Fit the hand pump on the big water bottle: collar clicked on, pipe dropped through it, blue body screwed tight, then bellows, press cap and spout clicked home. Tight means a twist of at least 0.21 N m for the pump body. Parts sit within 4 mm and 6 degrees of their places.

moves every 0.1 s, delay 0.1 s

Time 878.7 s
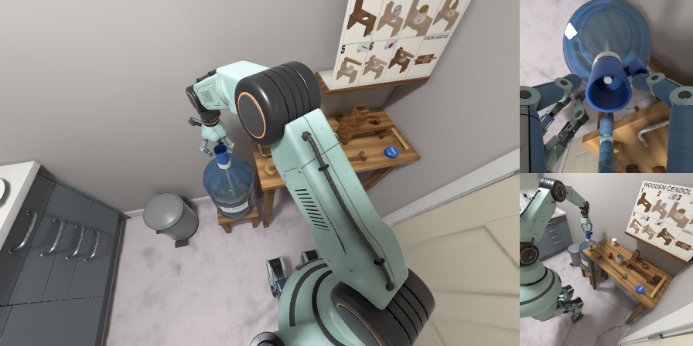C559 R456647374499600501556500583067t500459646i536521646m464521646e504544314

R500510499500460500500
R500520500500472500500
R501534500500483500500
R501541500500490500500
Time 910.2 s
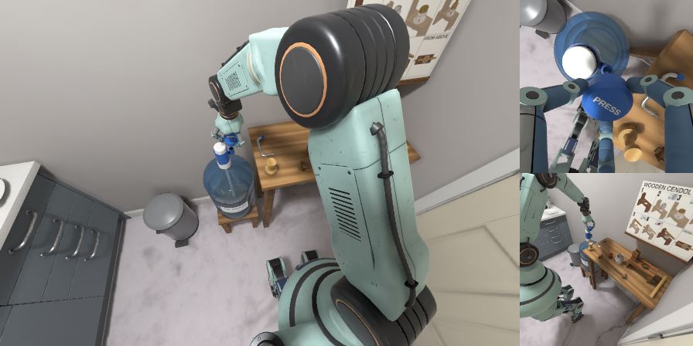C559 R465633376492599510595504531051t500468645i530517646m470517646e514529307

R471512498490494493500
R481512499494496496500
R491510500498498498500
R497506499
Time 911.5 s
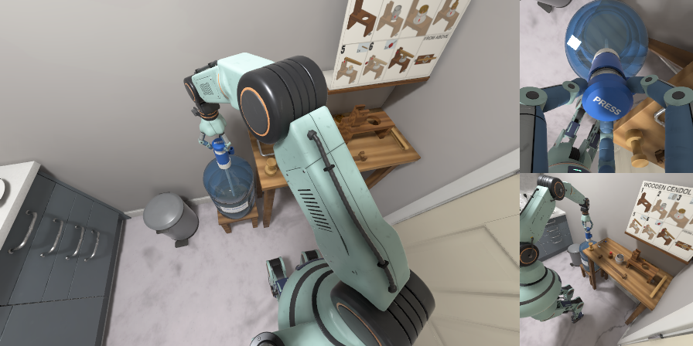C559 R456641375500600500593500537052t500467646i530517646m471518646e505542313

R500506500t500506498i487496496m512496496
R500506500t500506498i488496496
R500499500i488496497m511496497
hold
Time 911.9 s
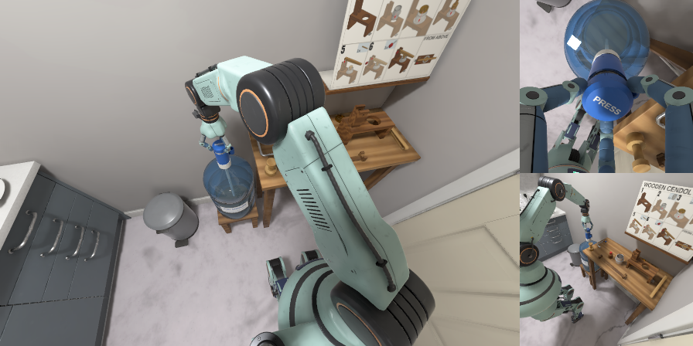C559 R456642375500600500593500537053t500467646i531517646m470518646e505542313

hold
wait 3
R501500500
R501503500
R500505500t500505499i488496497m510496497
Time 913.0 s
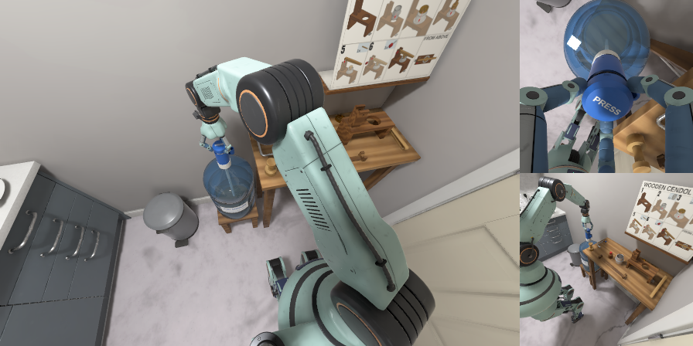C559 R456644375499600501593500537053t500467646i531517646m470517646e505543314

hold
hold
hold
hold
hold
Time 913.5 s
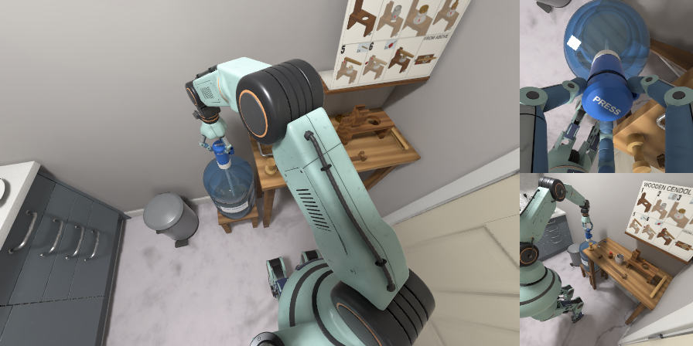C559 R456644375500600501593500537055t500466646i532518646m469518646e505543313

Rt500505499i490497498m509497498
Rt500502499i495499499m504499499
Rt500499500i501500500m499500500
Rt500497500i502501500m498501500
Rt500496500i504502500m497502500
Rt500489500i508505500m492505500
Rt500491500i506504500m494504500
Rm496503501
R500500500m498501501
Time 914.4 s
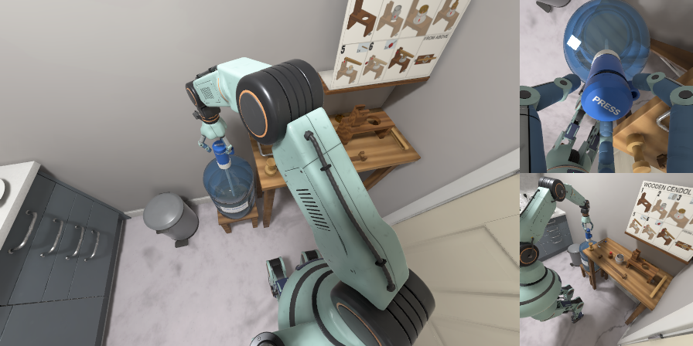C559 R456644375500600500593500537072t500456646i538522646m463522646e505543313

R500506500
R501514500
R501522500
R500527501
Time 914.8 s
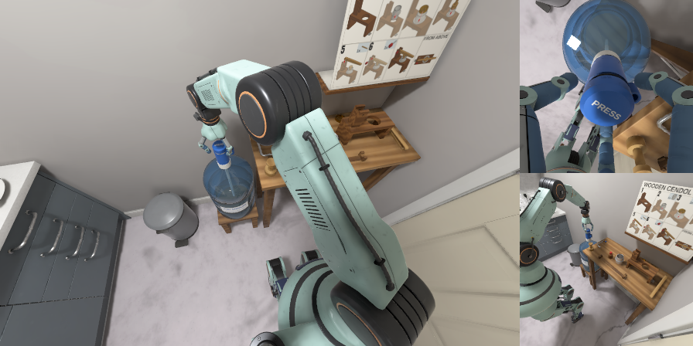C559 R456648375500600500593500537074t500455646i539522646m461523647e504546315

R499527501
R500525500
R500520500
R500516500
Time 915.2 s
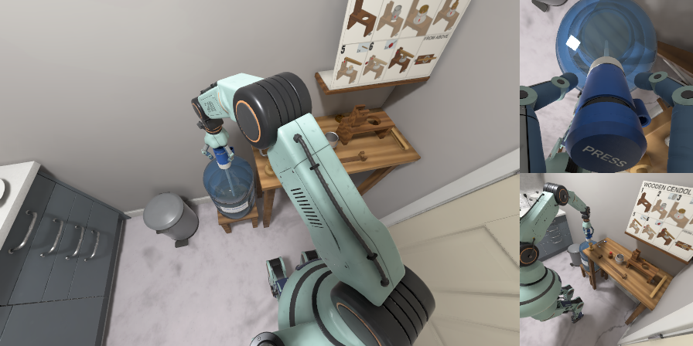C559 R456660375500600500593500537074t500455646i539522646m461523647e502551317

R500512500
R500511500
R500509500
R500510499
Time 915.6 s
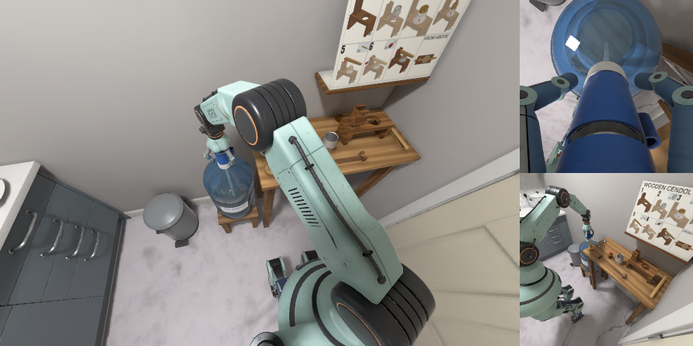C559 R456664375500600501593500537074t500455646i539522646m461523647e501554318

R500514499
R501517499
R501517499
hold
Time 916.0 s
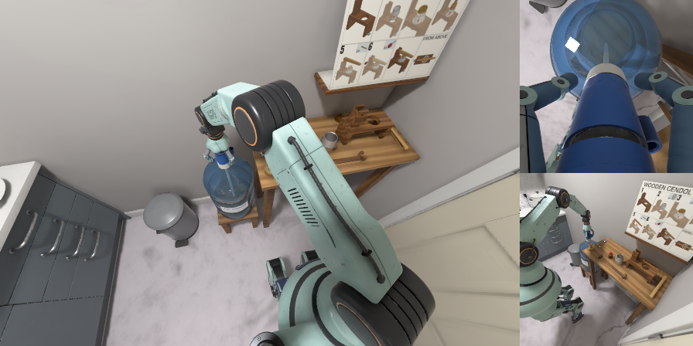C559 R455665376499600501593500537074t500455646i539522646m461523647e501554319

R501514499
R501509499
R501503499
R501497499
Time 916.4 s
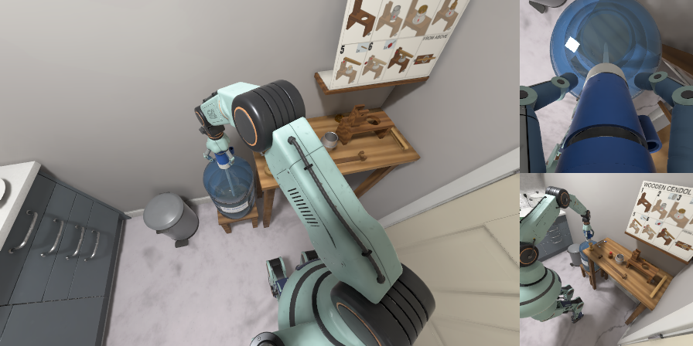C559 R456665375499600501593500537074t500455646i539522646m461523647e501554318

R500495499
hold
R500498500
hold
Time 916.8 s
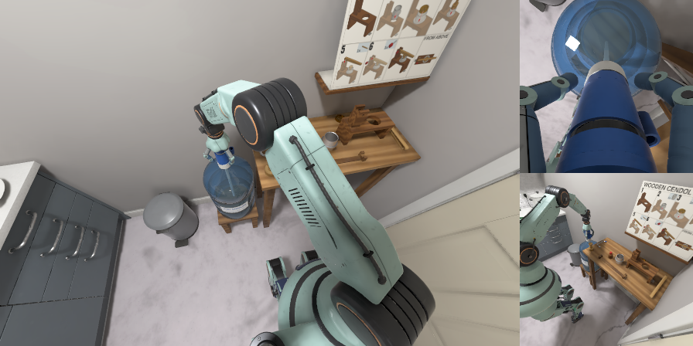C559 R456663375500600500593500537074t500455646i539522646m461523647e502553318

hold
Rt500497502i503502502m497502501
Rt500487503i512507503m488507502
Rt500475503i522513502m478513502
Rt500471499i526515499m474515499
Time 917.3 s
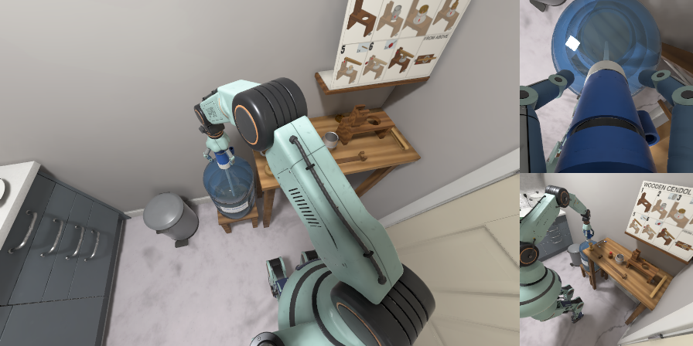C559 R456663375500600500593500537102t500441650i551529649m449529649e502553318

Ri520512497m480512497
Rt500488497
hold
hold
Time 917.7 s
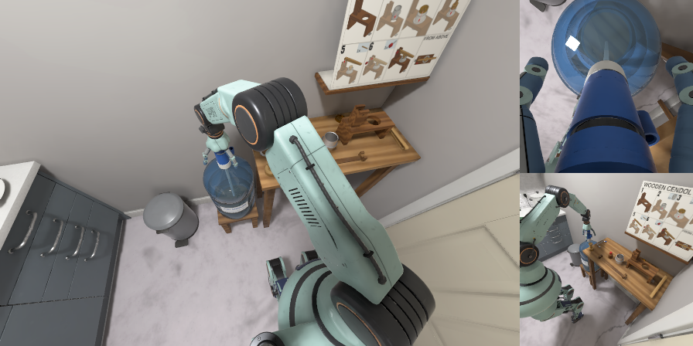C559 R456663375500600500593500537142t500419647i570541647m430541646e502553318

Rm499500500
hold
R500496500
R500490500
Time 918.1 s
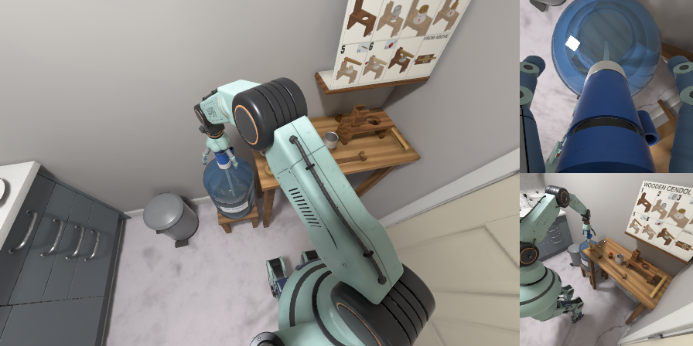C559 R456662375500600500593500537142t500418646i571541646m429541646e502552318

R500480500
R500470500
R500463500
R500462499
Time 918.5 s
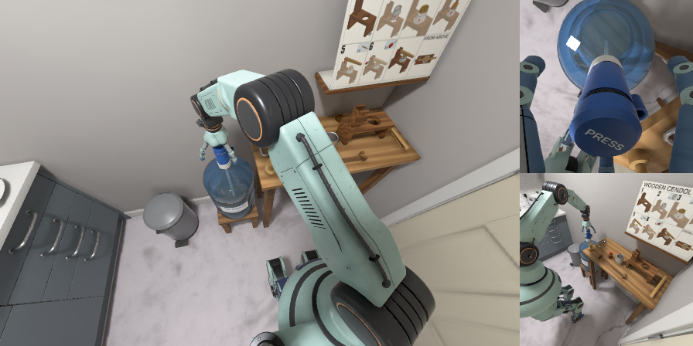C559 R456648375500600501593500537142t500418646i571541646m429541646e504546315

R501463500500496500500
R503466501501490500500t500502500i498498500m502499500
R508473502502481501500t500513500i489494500m511494500
R513480503504473503500i489494500
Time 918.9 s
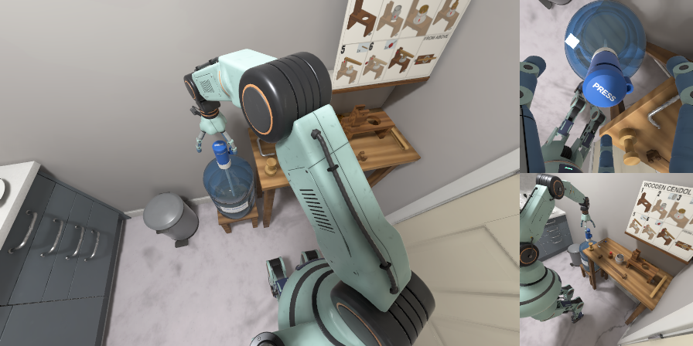C559 R458636375499600502586500551138t500423647i566538647m433539647e508538311

R518487505508468504500t500510500i490494500m510494500
R522492506511466504500t500506500i490494500m510494500
R523496505514466503500t500505500i490494500m510494500
R523498505516467502500t500505500i490494500m510494500
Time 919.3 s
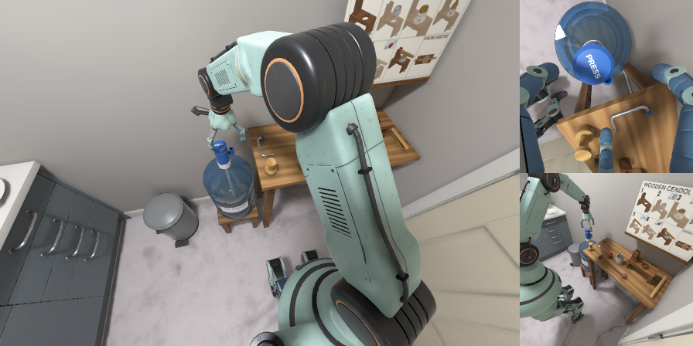C559 R466632378489598516551492586109t500435647i553530647m447531647e516527306

R523500505517468500500t500506500i490494500m510494500
R524502506517468498500t500508500i490494500m510494500
R524504506516468495500t500509500i490494498m510494499
R524506506515468491500t500509500i490494493m510494494
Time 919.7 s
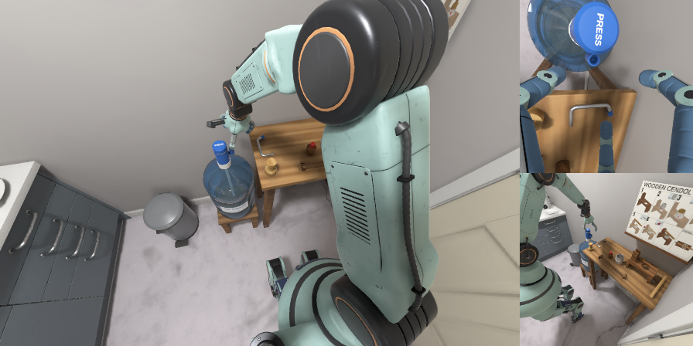C559 R476632381480592532505468595084t500444647i540523646m459524647e524521302

R522507506512468488500t500509500i490494489m510494490
R521509506507467486500t500508500i489494489m511494488
R521511507502468484500t500511494i496498494m509495491
R519512507498468483500t500512490i496498496m504498495
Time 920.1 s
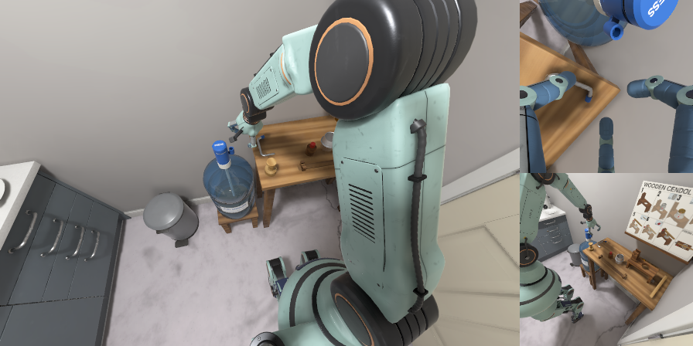C559 R486636384482592534453462580056t500456645i528516634m473516634e527521304

R517513507495468483500t500512488m502499498
R515515506493467484500t500510493i500500499
R513517506492467486500t500503501i497498498m505497499
R512518505490466488500t500497503i499499500m501500500
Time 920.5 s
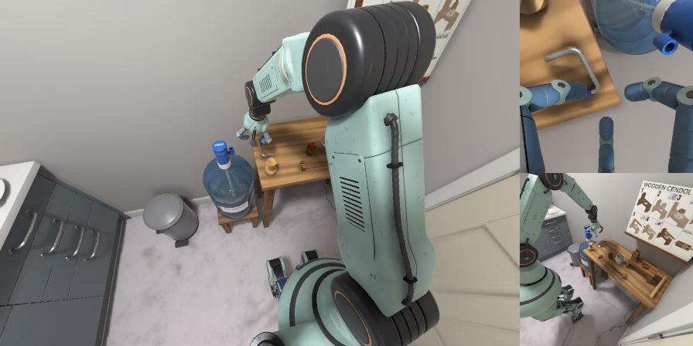C559 R493643386492598518414484548044t500469635i526515632m475514632e526528311

R509519504490466490500t500500497
R507520504492466493500t500503495m498501501
R505522503494468495500t500501498i498499500m501499500
R503522501495471497500t500498500i499500500m499500500
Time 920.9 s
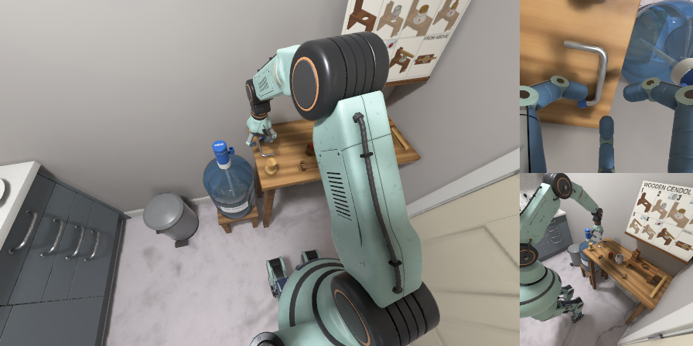C559 R497652387499600503400499501043t500469633i525514632m476514632e524538320

R501518500497480499500t500500499i498499499m501499499
R500512500499489500500t500504498i496498498m504498498
R500506500t500506497i493496497m507496497
R500503500t500499500i502501501m498501501
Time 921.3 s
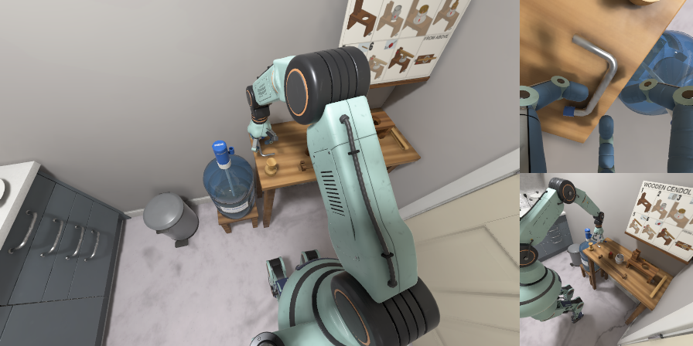C559 R497657387500600500402500480035t500472632i521512631m479512630e523543322

Rt500499501
Ri505503502
hold
hold
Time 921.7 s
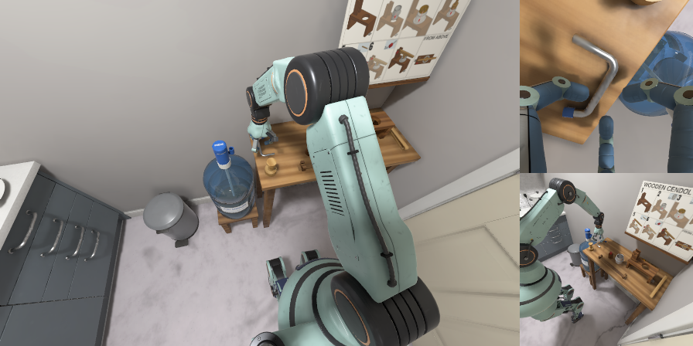C559 R497658387500600500402500481042t500471633i525514632m475514632e523543322

hold
R500501500500499500500
R500504499
R499506499
R499506499
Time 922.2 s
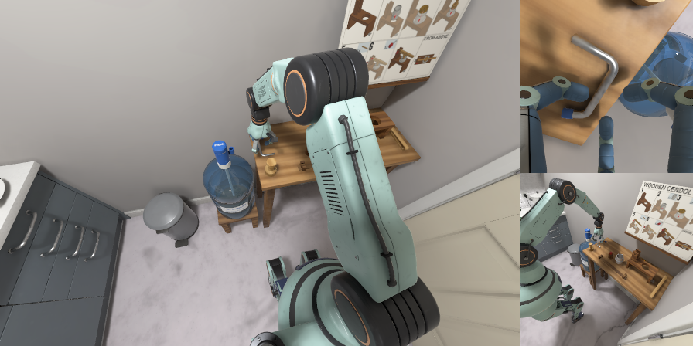C559 R497659387500600500402500480042t500471633i525514632m475514632e523543323

R499505499500499499500
R499505498
R499505498500499500500
R500505499
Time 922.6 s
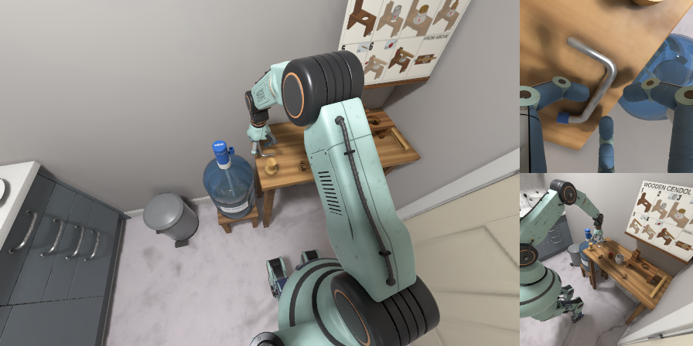C559 R496661386500600500402500479042t500471633i525514632m475514632e522545323

R500506499
R500506499
R500506499500499500500
R500505500
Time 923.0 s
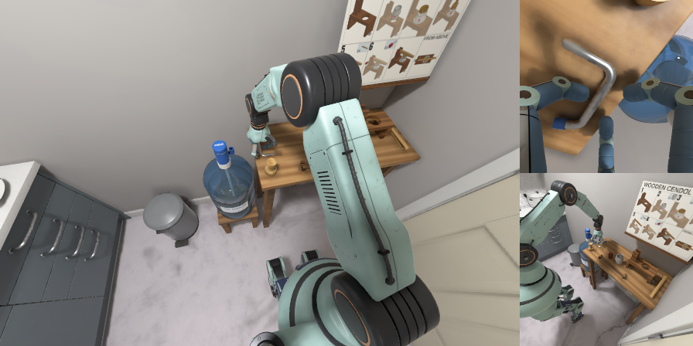C559 R496664386500600500402500478042t500471633i525514632m475514632e522546324

R500505500
R500505500
R500506500
R500506500
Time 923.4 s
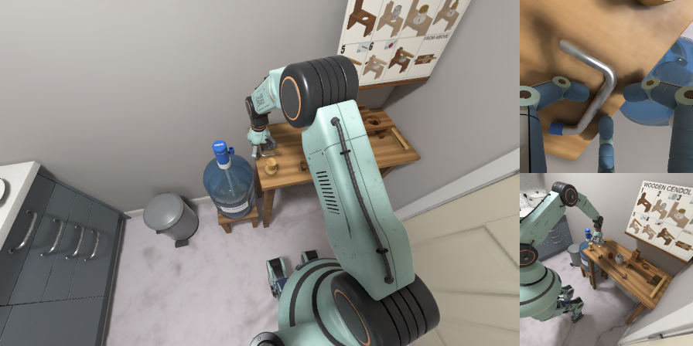C559 R496667386500600500403500478042t500471633i525514632m475514632e521547325

R500506500
R500505500
R500505500
R500500500
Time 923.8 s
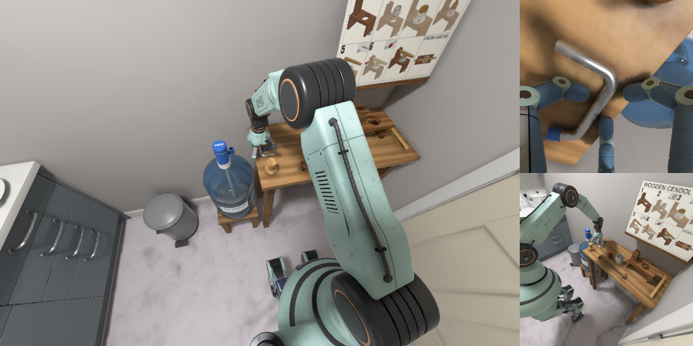C559 R496668386500600500403500478042t500471632i525514632m475514632e521548325

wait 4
Rm500500501
hold
R500501500
R500502500t500506500i496498500m504498500
hold
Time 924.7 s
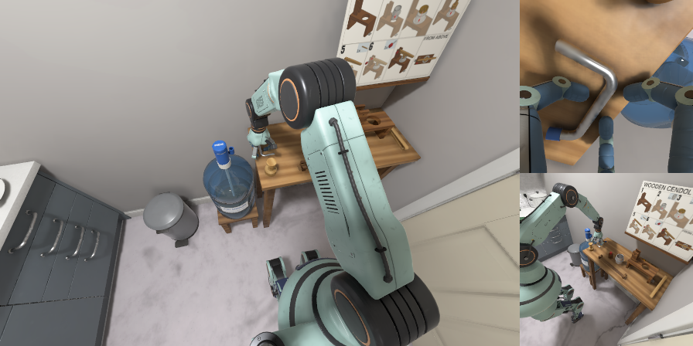C559 R496668386500600500403500478042t500471633i525514632m475514632e521548325

Ri496498500m504498500
Rt500503500i496498500m504498500
Ri496498500
Rt500502500i496498500m504498500
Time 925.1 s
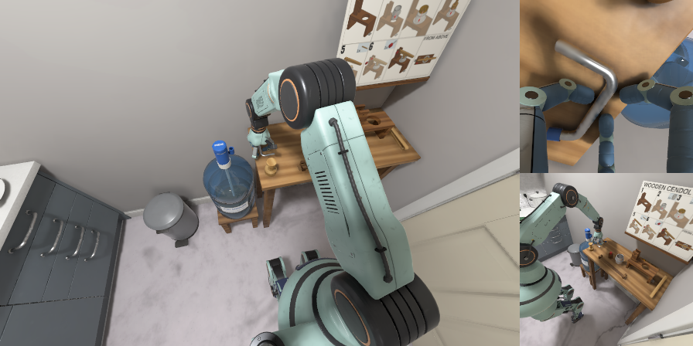C559 R496668386500600500403500478029t500477632i519512632m481511632e521548325

Rt500503501i496498501m504498501
Ri496498501
Rt500503500i496497500m504498500
Rt500504500i496497500m504497500
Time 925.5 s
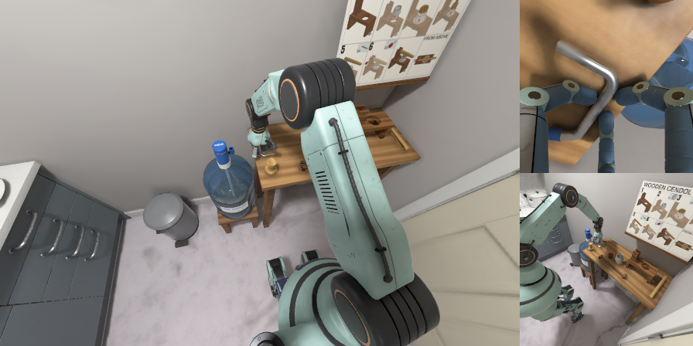C559 R496668386500600500403500478022t500480633i516509633m484509632e521548325

Rt500504500i496497500m504497500
Rt500499500i496497500m504498500
Ri496497500m499500500
Ri495497500
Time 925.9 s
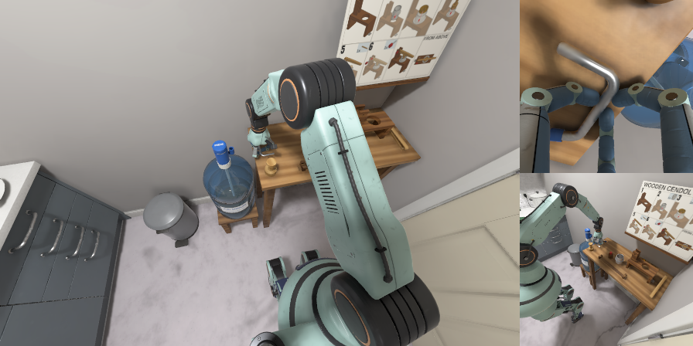C559 R496668386500600500403500478015t500481633i512507633m488507633e521548325

hold
Ri496497500
Ri496497500
Ri496497500
Rt500502500i499499499m501500500
